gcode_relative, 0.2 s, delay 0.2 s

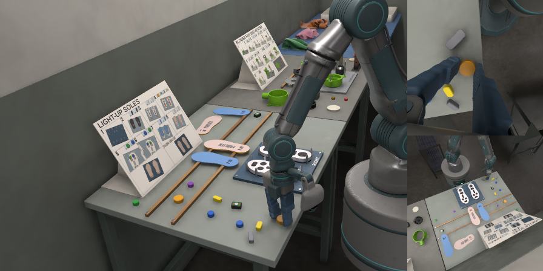R 213 335 816, -10 2 -99, -98 18 10, 32. Base. Camera -283 1122 1594, 63 -62 -46, -73 -67 -10

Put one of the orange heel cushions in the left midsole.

G91 G1 X0.0 Y0.5 Z12.8 A-0.1 B0.1 C0.0 S28.9
